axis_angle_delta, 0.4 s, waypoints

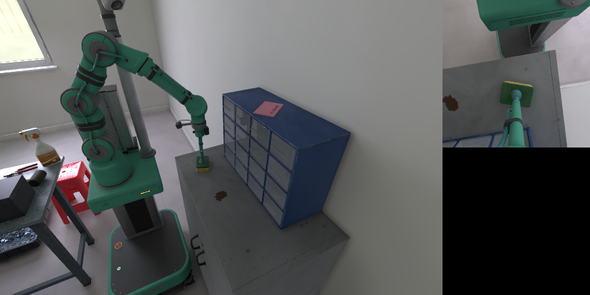R 124 414 27, 0 0 -100, -100 0 0, 40. Camera 925 186 670, -76 32 -56, 41 91 -3

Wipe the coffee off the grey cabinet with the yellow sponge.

position: 1.9 0.0 0.0; rotation: 0.04 0.01 1.00 10.1
